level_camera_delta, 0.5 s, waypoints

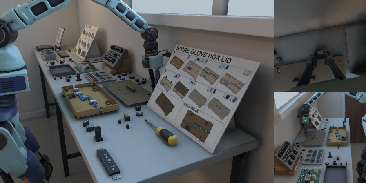R 89 393 1147, 13 99 7, 50 0 -86, 23. Base. Camera 422, 0 33 94, 100 1 0

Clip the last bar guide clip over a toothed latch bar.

R495463495500509500477
